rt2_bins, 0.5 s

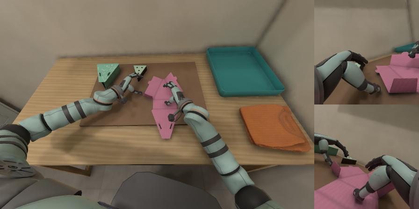R 526 114 45, 32 65 -69, 78 22 58, 65, tips 12 1 102, 18 79 105, 3 79 105. L 552 252 49, 51 -56 -65, -84 -20 -50, 66, tips 12 0 104, 18 -79 105, 4 -79 106. Camera 149 24 525, 53 19 -82, 28 -96 -4

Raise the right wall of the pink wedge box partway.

0 128 128 128 128 128 128 15 128 128 128 128 128 128 128 128 128 124 119 121 128 128 128 47 128 128 128 128 128 128 128 128 128
